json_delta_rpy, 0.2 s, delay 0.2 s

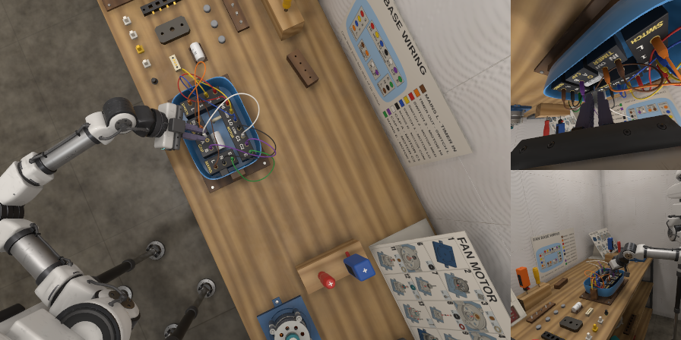R 687 116 972, 36 -61 -70, 86 51 0, 9. Base. Camera 621 -109 1943, 8 5 -100, 58 -82 0

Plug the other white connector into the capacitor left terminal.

{"arm": {"position": {"x": -0.2, "y": -0.6, "z": -0.8}, "grip": 0.00}}
